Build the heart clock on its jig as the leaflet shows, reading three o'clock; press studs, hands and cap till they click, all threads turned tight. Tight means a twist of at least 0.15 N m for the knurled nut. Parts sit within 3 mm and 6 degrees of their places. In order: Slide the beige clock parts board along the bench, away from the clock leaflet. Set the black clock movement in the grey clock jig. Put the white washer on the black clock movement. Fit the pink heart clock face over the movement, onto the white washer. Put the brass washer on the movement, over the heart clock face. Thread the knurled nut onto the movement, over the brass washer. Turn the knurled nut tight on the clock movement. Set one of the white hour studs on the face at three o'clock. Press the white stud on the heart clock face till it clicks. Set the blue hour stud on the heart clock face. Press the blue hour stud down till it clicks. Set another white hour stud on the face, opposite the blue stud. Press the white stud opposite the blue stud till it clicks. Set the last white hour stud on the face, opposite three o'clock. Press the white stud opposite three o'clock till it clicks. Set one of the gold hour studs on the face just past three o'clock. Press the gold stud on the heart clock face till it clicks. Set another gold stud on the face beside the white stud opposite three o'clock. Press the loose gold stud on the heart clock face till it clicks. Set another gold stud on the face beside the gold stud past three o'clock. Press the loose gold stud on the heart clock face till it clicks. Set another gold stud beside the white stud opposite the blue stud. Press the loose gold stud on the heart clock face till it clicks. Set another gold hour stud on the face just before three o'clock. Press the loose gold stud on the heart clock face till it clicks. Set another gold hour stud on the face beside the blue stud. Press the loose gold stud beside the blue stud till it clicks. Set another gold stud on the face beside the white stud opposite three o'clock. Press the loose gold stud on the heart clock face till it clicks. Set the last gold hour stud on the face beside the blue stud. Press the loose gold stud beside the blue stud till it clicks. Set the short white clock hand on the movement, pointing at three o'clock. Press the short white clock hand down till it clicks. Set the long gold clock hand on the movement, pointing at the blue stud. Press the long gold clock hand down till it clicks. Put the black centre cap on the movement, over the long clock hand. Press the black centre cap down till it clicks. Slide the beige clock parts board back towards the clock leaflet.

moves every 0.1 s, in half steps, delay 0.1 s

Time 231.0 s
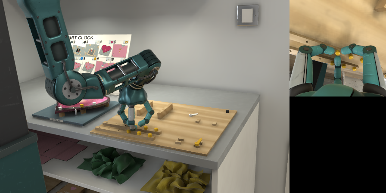C518 R484606495500600500580500440021t500481636i516509636m484509636e444552447

Rt500504500i496497500m505497500
Rt500504500i496497500
Rt500500499i499499499m501499499
Rt500501498i497498497m503498497
Rt500502497m504498496
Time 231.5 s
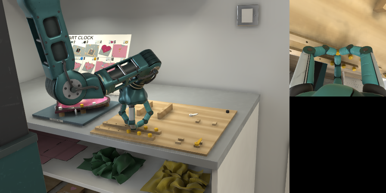C518 R484606495500600500580500440010t500487637i512507637m488507637e444552447

Rt500502499i498499498m503498498
R500492500t500501499m502499498
R498478504502500499500
R492464517504498495500
R479454534504494491500
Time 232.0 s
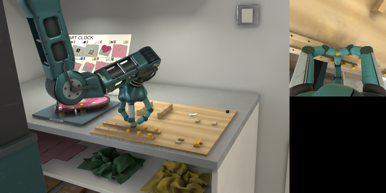C518 R484603496501600501580500440010t500487636i511507636m489507636e444552447

R458456564502490496500
R437464589499486503500
R421472596497484507500
R410482594495484508500
R400490586499486506500t500502499i497498498m503498498
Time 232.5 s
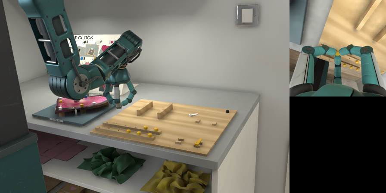C518 R468593516502600500586499449010t500487636i511507636m489507636e445551453

R394494576501486502500
R387498564501486502500
R381502555501486502500
R379506545501486502500
R386512533501488502500
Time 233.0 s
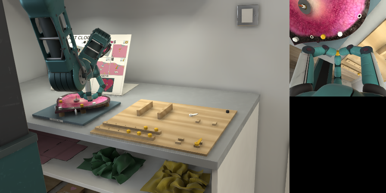C518 R438592534501600499592499462010t500487636i511507636m489507636e442549464

R414516521501490502500
R445518511501494502500
R474518504i498498499m502498499
R494514501t500501500m502498499
R500510500m502498499
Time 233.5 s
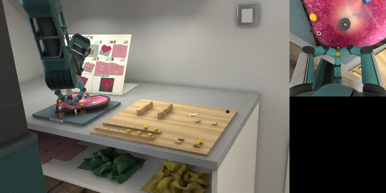C518 R421596538501600499594499467010t500487636i511507636m489507636e437548468

R502506499
Ri498498498
hold
hold
hold
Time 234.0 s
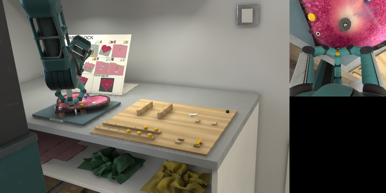C518 R421597538500600500594500467010t500487636i511506636m489507636e437549467

hold
hold
R501502502
R501506502
R501510502
R500512500
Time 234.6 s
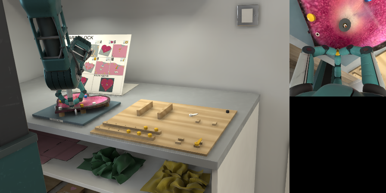C518 R421598539500600500594500467010t500487636i511506636m489507636e437549467

R502508499
Ri499499499m502498498
R500500500
hold
Rm501498499
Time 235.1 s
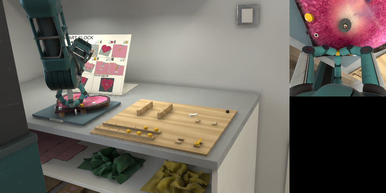C518 R421600539500600500594500467010t500487636i512507636m489507636e437549467

R500502500t500501500i499499500m500499500
Rt500499500i501500500m499500500
Rt500498500i501501500m499501500
R500498500t500497500i502501500m498501500
Rt500497500i502501500m498501500
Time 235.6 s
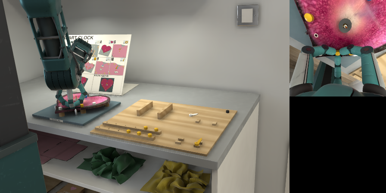C518 R421600539500600500594500467012t500486637i512507636m488507637e437549467

R500496500t500496500i504502500m496502500
R500488500
R500482500
R500488500
hold
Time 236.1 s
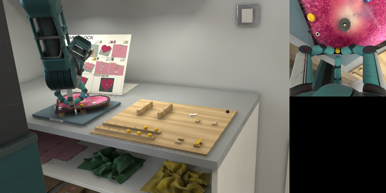C518 R421597539500600500594500467021t500481637i516509636m484509636e437549467

hold
Rt500504500i498499500m502499500
R502502499t500506500i496498500m504497500
Ri496498500
R499502498t500505500i496497500m504497500
R500502500t500504500i496497500m504497500
